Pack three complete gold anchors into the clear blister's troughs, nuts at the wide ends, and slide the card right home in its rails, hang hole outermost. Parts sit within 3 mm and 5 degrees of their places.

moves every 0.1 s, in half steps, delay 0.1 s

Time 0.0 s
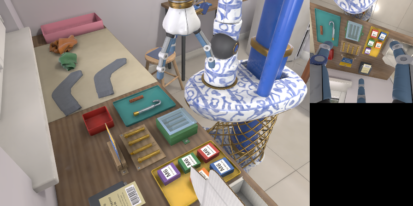C541 R516576377500600500523500403142t500418647i571541647m429541647e563520443

hold
R498504499t500506500i495497500m505497500
R494512498500498500500t500512500i490494500m510494500
R487524494500496500500t500511500i490494500m510494500
R480534489500494500500t500509499i491495499m509495499
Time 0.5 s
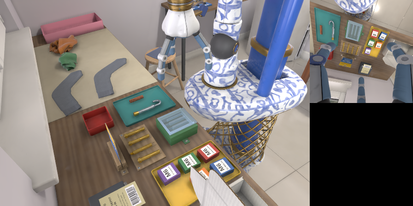C541 R515578377500600500524500403130t500427647i563536647m437536647e563520442

R475548486499494502500t500506500i491495500m509495500
R469558484499492502500t500505500i490495500m510495500
R468566483499490502500t500506500i490494500m510494500
R466572483499490502500t500507500i490494500m510494500
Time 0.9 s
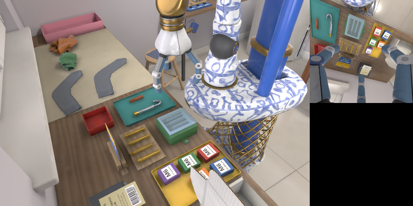C541 R510589373499600500530500405108t500435647i552530647m448530647e559520439

R466576483499490502500t500508500i490494500m510494500
R466578483499492502500t500508500i490494500m510494500
R468580483497492501500t500508500i490494500m510494500
R471580484497492501500t500508500i490494500m510494500
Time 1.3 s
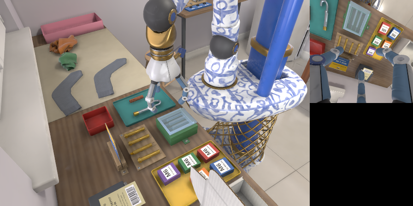C541 R502606369499600500536501407083t500445647i540523647m460523647e552522432

R473580485499492502500t500508500i489494500m511494500
R475578486499492502500t500510500i489494500m511494500
R478574489499494502500t500512500i489494500m511494500
R482570492499496502500t500512500i490494500m510494500
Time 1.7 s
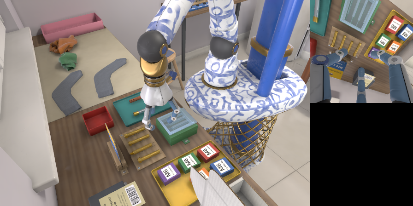C541 R496623366498600500542500409057t500456647i528516647m472516647e544526425

R485566493499496502500t500512500i495497500m505497500
R488562492t500513500i496498500m504498500
R489556494497498501500t500507500i498499499m502499499
R491552495t500508497i487492494m513492494
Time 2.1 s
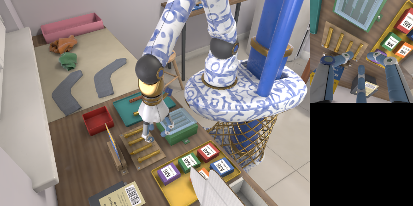C541 R493639364498600499544500410034t500473647i520512647m480512647e536531418

R494546498499498502500t500503500i499499500m501499500
R496542499t500505498i495497498m505497498
R496536499t500512496i490494495m510494495
R496530499t500499500i502501501m498501501
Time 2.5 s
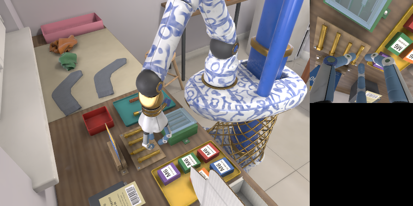C541 R491648364497600499545500411017t500480644i513507644m487507644e532534414

R498524499t500497502i507504503m493504503
R500520500
R500516500
R500512500500498500500
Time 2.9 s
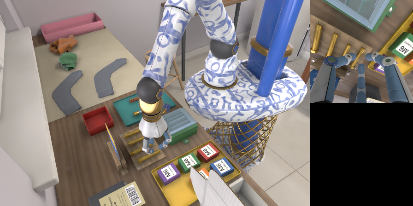C541 R491652364497600499545500411028t500477646i518511646m482511646e531536412

R500508500
R500506500
hold
hold
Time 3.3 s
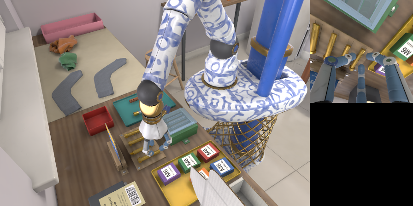C541 R491654364497600499546500411030t500477646i519511647m481511647e530537411

R500500500
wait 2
R500500500
R501508498
R501518498
R501524496
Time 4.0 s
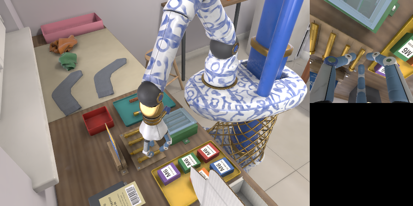C541 R491655363497600499546500411030t500477646i519511647m481511647e530537411

R501526496
R501522498
R500516500t500502500i498499500m502499500
R499510502t500508500i493496500m507496500
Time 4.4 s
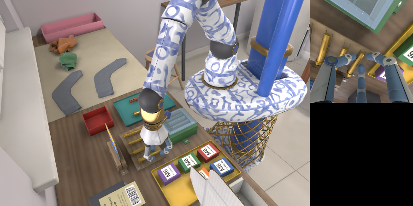C541 R491661363497600499546500411030t500477646i519511647m481511647e528540409

R499506502t500511500i491495500m509495500
Rt500507497i490494495m510494495
Rt500517490i478487485m522487485
Rt500527481i468480472m532480471
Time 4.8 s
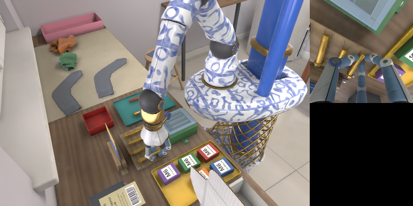C541 R491662363497600499546500411011t500483646i509508644m491508644e527541408

R500498500t500530480i472480474m528480474
Ri473481474m527481474
hold
hold
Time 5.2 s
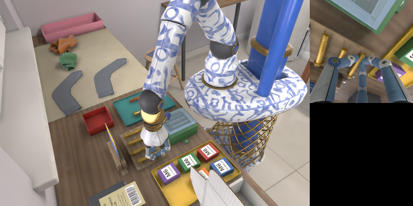C541 R491662363497600499546500411006t500485645i505507642m495507642e527541408

R501482503
R506464506e520478515
R520444521497500497500e531464535
R535432536495502490500e534454557
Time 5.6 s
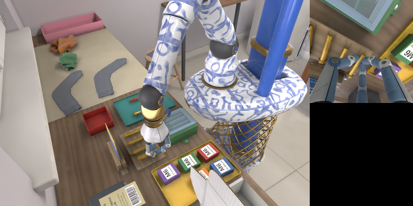C541 R493657364497600499546500411006t500485645i505507642m495507642e529538410

R547436551490502480500e527456572
R554450560484502472500
R558466563481504467500
R558478563482504465500
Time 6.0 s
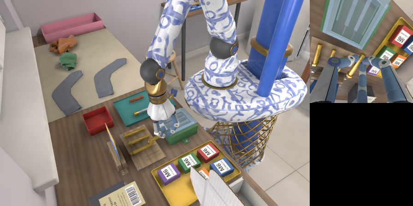C541 R503645375512599489543485411006t500485645i505507642m495507642e535529424

R561488564483504467500
R562494562484504472500
R552500548490502480500
R536504533495500488500
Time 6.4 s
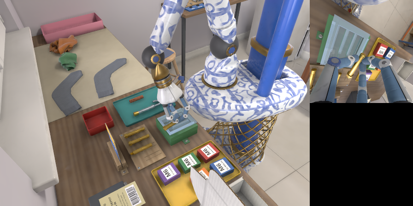C541 R517642387532592477535466413006t500485645i505507642m495507642e539525435

R518504516
R506500508
hold
R500500500
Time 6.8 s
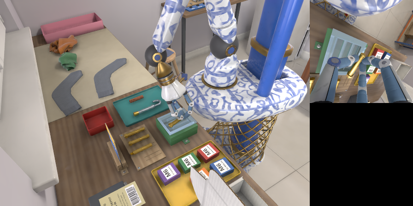C541 R520643391535591476534464413006t500485645i505507642m495507642e540524437

hold
hold
hold
R500506500
R502516501
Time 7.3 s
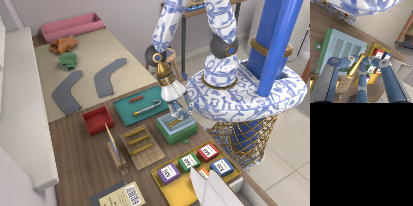C541 R520643390535591476534464413006t500485645i505507642m495507642e540525437

R502522501
R501524503500502500500
R499524502
R500522500
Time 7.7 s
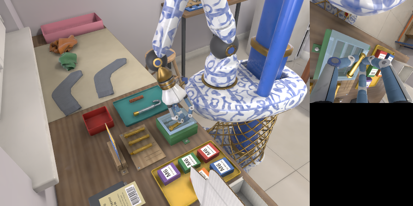C541 R520648391535590476533464413006t500485645i505507642m495507642e536526436

R500516500
R500508500t500528482i474481474m526481474
Rt500521488i481485484m519485484
R500500500t500507497i498495497m502495497
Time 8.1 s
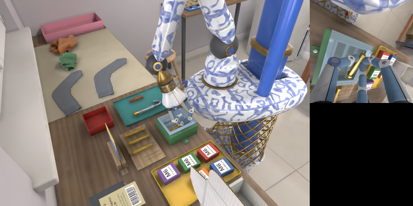C541 R520651391535590476533464413006t500485645i505507642m495507642e533527435

Rt500496502i511503504m489503504
Rt500494502i513504504m487504504
Ri512503504m487503504
Rt500495501m490503503
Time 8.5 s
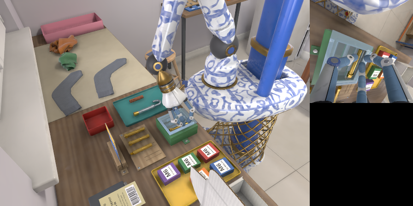C541 R520651391535591476533464413020t500481646i516510646m487509644e533527435

Rt500496501i502501501m490503503
Rm490504503
Rt500497501m490504504
R500500500t500497501m490504504
Rm490504504
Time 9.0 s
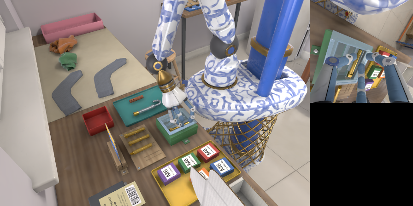C541 R520651391535591476533464413026t500478647i518511647m484509645e533527435

R501502498t500499501m490504504
Rt500502500m491504504
Rm491505504
R499502497t500500499i501501500m489506504
R494492498m488507504
R484482499m488507504
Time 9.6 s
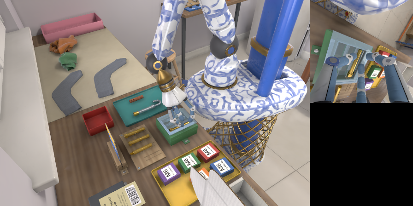C541 R520650391535590476533464413030t500477647i519511647m479511647e534527436

R460476500503498503500i501500500m491506502
R439478501508498509500m501500499
R428488502511498518500m507497498
R426496501513498525500m508496498
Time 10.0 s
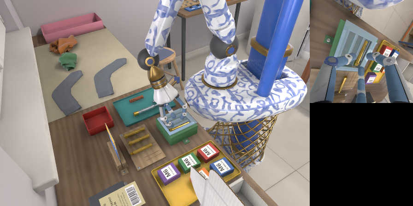C541 R508646391529594481537470412034t500477647i520511647m474514648e534527435

R430502501515496530500m506497498
R433508499515496530500
R433512499515496530500
R430518503515496530500
